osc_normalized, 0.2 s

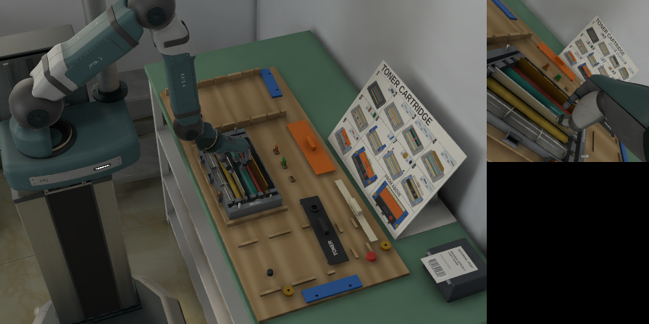R 68 462 100, 3 7 -100, 1 100 7, 7, tips 15 31 124, 15 62 126, 7 44 74. Base. Camera 1266 60 1386, -67 23 -71, 33 94 0

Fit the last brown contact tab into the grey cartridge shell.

[-0.152, 0.253, -0.019, -0.027, 0.041, 0.018, 0.85, 0.000, 0.000, 0.000, 0.000, 0.000, 0.000, 0.000, 0.000, 0.000, 0.000, 0.000, 0.000]
